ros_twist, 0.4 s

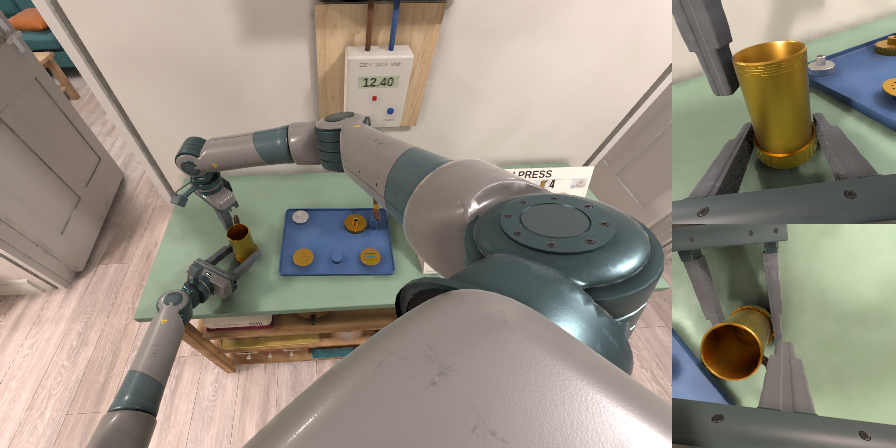R 703 -190 923, -1 0 -100, 99 12 -1, 0. L 651 -196 857, 33 -89 -31, -94 -34 0, 71. Base. Head -44 52. Camera 113 -52 1610, 44 -43 -79, -69 -72 0

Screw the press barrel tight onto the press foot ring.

right_twist: {linear: {x: -0.232, y: -0.013, z: -0.001}, angular: {x: 0.01, y: -0.01, z: 0.05}}
right_gripper: {position: 0.000}
left_twist: {linear: {x: -0.001, y: -0.003, z: 0.000}, angular: {x: 0.00, y: 0.00, z: 0.00}}
left_gripper: {position: 0.061}
cmd_vel: {linear: {x: 0.000, y: 0.000}, angular: {z: 0.000}}
head: {pan: 0.00, tilt: 0.00}
